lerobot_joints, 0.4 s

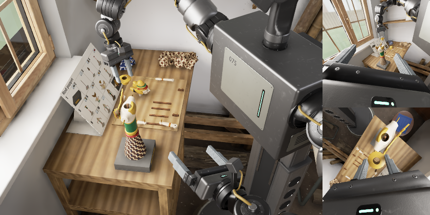R joints -22 117 14 124 -59 27 -145, 359 -431 1155, -7 24 -97, 97 25 -1, 48. L joints 35 53 -14 139 -44 20 -116, 379 129 1304, 7 -100 -7, -92 -4 -39, 110. Torso joints 871. Base. Camera 641 552 1941, -29 -66 -69, -90 44 -5
{"right_j1.pos": -22.4, "right_j2.pos": 117.3, "right_j3.pos": 13.8, "right_j4.pos": 124.4, "right_j5.pos": -58.6, "right_j6.pos": 27.2, "right_j7.pos": -145.2, "right_grip.pos": 44, "left_j1.pos": 34.8, "left_j2.pos": 52.6, "left_j3.pos": -14.3, "left_j4.pos": 139.4, "left_j5.pos": -44.2, "left_j6.pos": 19.7, "left_j7.pos": -116.0, "left_grip.pos": 100, "t1.pos": 871.0, "forward.pos": 0.0, "left.pos": 0.0, "turn_left.pos": 0.0}

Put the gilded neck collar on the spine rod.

{"right_j1.pos": -39.0, "right_j2.pos": 130.6, "right_j3.pos": 23.5, "right_j4.pos": 124.0, "right_j5.pos": -48.4, "right_j6.pos": 27.3, "right_j7.pos": -156.0, "right_grip.pos": 35, "left_j1.pos": 35.1, "left_j2.pos": 52.4, "left_j3.pos": -14.4, "left_j4.pos": 139.6, "left_j5.pos": -44.3, "left_j6.pos": 19.4, "left_j7.pos": -115.7, "left_grip.pos": 100, "t1.pos": 870.9, "forward.pos": -0.1, "left.pos": 0.0, "turn_left.pos": 0.0}
